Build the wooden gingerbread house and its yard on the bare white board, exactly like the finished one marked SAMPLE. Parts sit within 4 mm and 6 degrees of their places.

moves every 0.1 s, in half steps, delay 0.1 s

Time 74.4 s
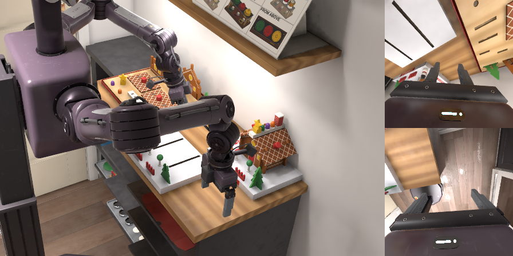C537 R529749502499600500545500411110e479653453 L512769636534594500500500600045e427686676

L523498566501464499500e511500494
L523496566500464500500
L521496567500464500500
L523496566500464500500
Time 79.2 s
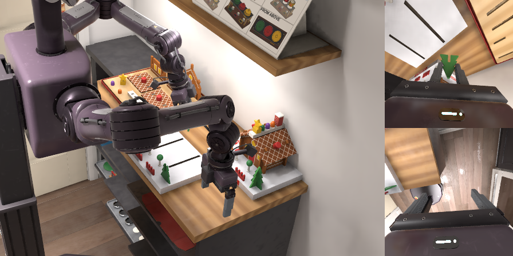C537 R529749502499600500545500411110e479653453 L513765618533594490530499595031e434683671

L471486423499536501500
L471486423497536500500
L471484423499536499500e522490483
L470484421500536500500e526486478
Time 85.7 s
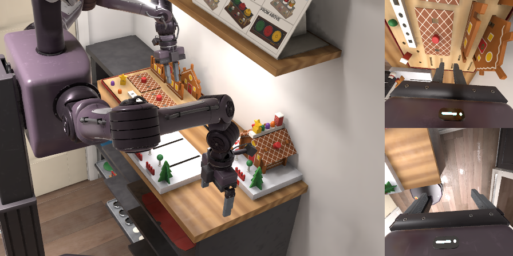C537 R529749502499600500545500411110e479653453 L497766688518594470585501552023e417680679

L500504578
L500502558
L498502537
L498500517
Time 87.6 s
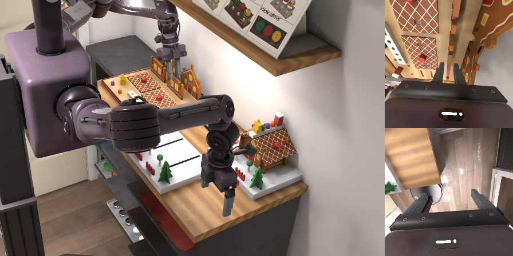C537 R529749502499600500545500411110e479653453 L499775700517594471586500552023e427686675

hold
hold
L496498499500500500478
hold
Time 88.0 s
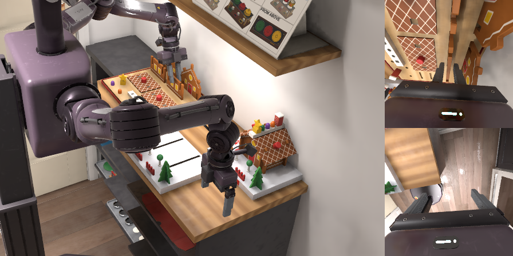C537 R529749502499600500545500411110e478653453 L499776700517594471586500552023e427686675

hold
hold
hold
hold
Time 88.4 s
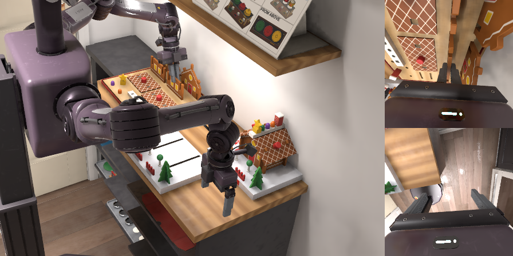C537 R529749502499600500545500411110e479653453 L499776700517594471586500552007e428686675

L497496497
L497486497
L497476494
L498472479
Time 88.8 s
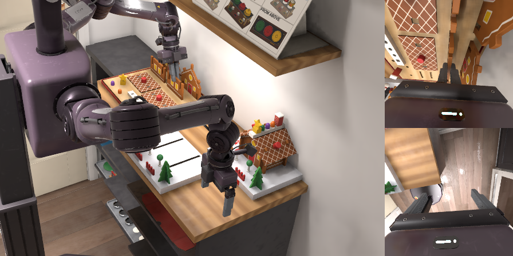C537 R529749502499600500545500411110e479653453 L499774699517594471586500552007e427685676

L501472459500504500500
L503474442500516500500
L503478431500526500500
L504488421500534500500
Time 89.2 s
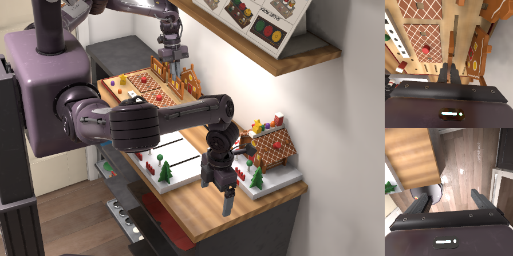C537 R529749502499600500545500411110e479653453 L500769688514594469591500542007e424681677

L505494416500538500500
L505496416500538500500
L504496418500536500500e527484484
L502496419499536499500
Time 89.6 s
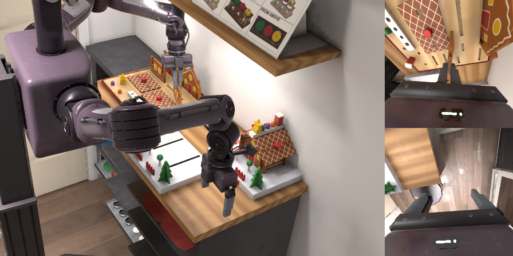C537 R529749502499600500545500411110e479653453 L502768670505594467599500515007e427678674

L501496421497536500500
L503496422500536500500
L505496422500536500500
L504498421500536500500
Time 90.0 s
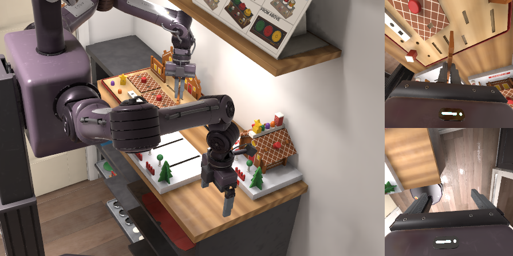C537 R529749502499600500545500411110e479653453 L503768652495594466599500487007e434675670

L503498422500534500500
L503498422500534500500
L504498424499536499500
L504498424499536499500e544486454
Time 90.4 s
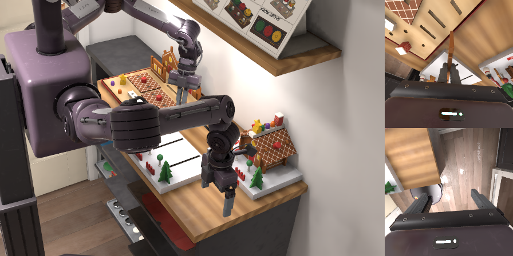C537 R529749502499600500545500411110e479653453 L504767635487594469592500460007e442674663

L503498425500536500500e546488450
L503498425500536500500e546494447
L504500424499536499500
L503500425499536499500
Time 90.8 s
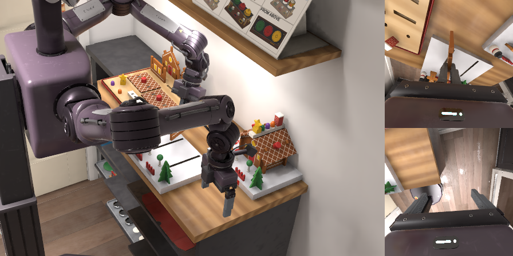C537 R529749502499600500545500411110e478653453 L506768618479594474577500436007e451671652

L503498425500536500500
L504498424500534500500
L505498422500532500500
L504500424499522499500
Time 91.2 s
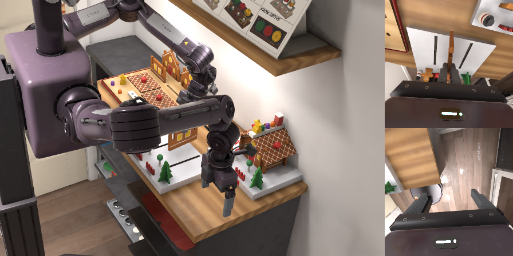C537 R529749502499600500545500411110e478653453 L507768600472594480558500418007e459670638

L504504429499510499500
L503504448
L501504465
L500502483
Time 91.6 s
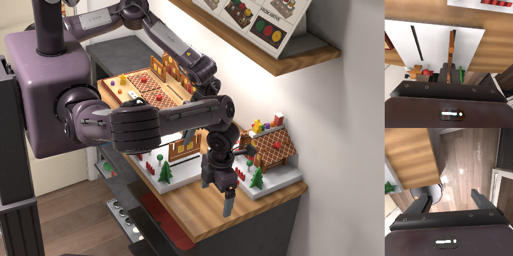C537 R529749502499600500545500411110e479653453 L509769588471594481554500416007e463672630

hold
L496498502
hold
L496500502
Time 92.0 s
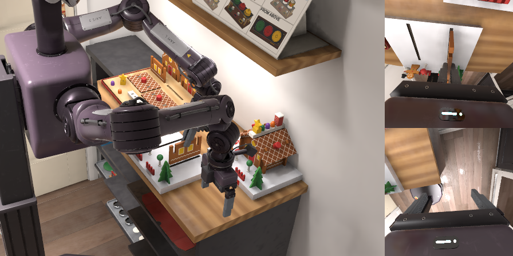C537 R529749502499600500545500411110e479653453 L509769587472594481554499416007e463673630

L496506502
L497514503
L497516503503502500500
L497514503
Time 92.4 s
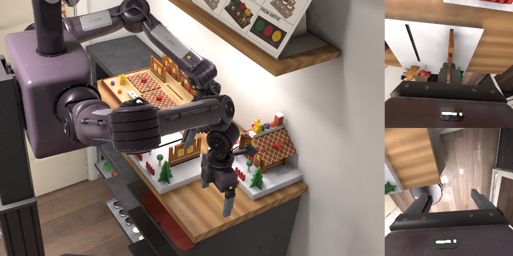C537 R529749502499600500545500411110e478653453 L509772588471594482553500415007e464674629

L497512500500500500500
L496512502
L496508502
hold
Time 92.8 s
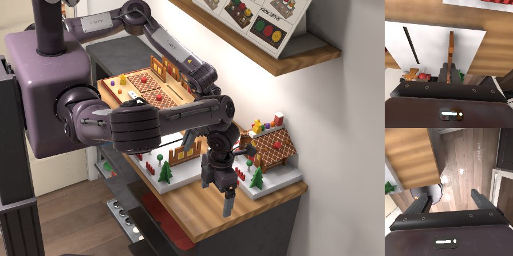C537 R529749502499600500545500411110e479653453 L509774588471594482553500415007e464676629

hold
hold
L496502502500500500511
hold
hold
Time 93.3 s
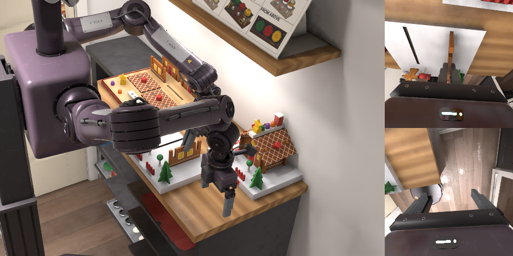C537 R529749502499600500545500411110e479653453 L509774588471594482553500415011e464676629

hold
L497494500
L496474502
L495454509501498499500
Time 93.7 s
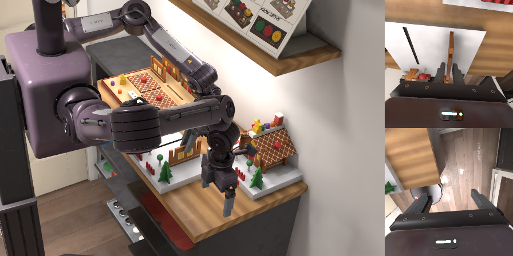C537 R529749502499600500545500411110e478653453 L509772588471594482553500415018e464675629

L491452533504490498500
L486462561508482497500
L483484578511476497500
L482506582514474497500e477490544
